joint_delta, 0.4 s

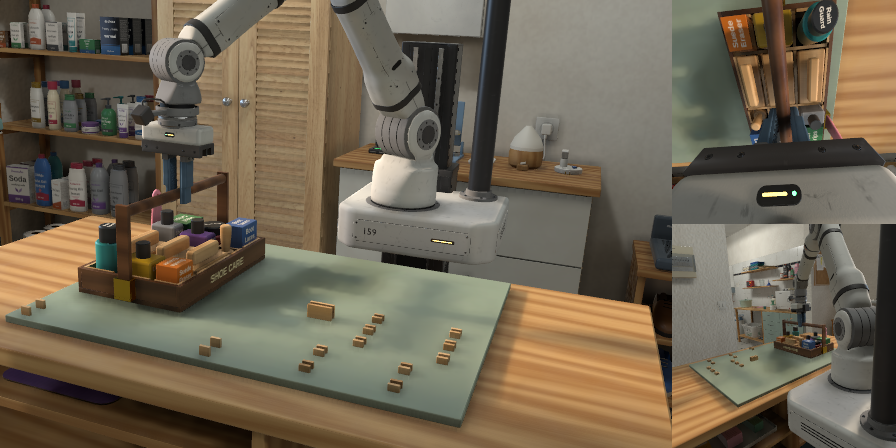R joints 31 29 97 0 54 -29, 531 -286 157, 0 -1 -100, -3 -100 1, 17. Torso joints 527. Base. Camera 1525 320 440, -92 -30 -27, -32 95 5

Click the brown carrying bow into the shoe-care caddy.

R500509504500487500492 B500500500
